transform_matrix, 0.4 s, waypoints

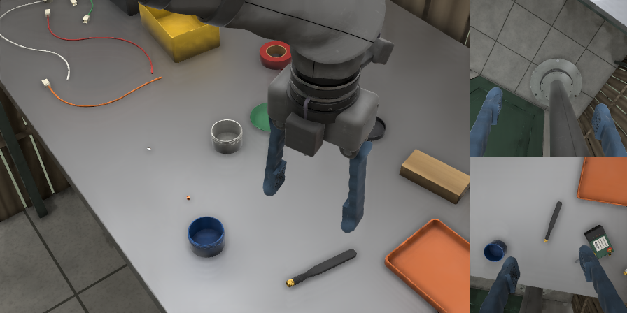R 480 -454 175, 0 0 -100, -40 -92 0, 84. L 340 1 284, 0 0 -100, -39 -92 0, 124. Camera 44 -453 713, 66 13 -74, 16 -99 -3
right matrix: 0.918 -0.397 -0.002 0.480 -0.397 -0.918 -0.002 -0.454 -0.001 0.002 -1.000 0.175; gripper: 0.084
left matrix: 0.920 -0.392 -0.001 0.340 -0.392 -0.920 0.000 0.001 -0.001 0.000 -1.000 0.284; gripper: 0.124

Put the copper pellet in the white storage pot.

right matrix: 0.918 -0.397 0.002 0.553 -0.397 -0.918 0.003 -0.350 0.000 -0.004 -1.000 0.107; gripper: 0.044
left matrix: 0.920 -0.392 -0.001 0.340 -0.392 -0.920 -0.001 0.001 0.000 0.001 -1.000 0.284
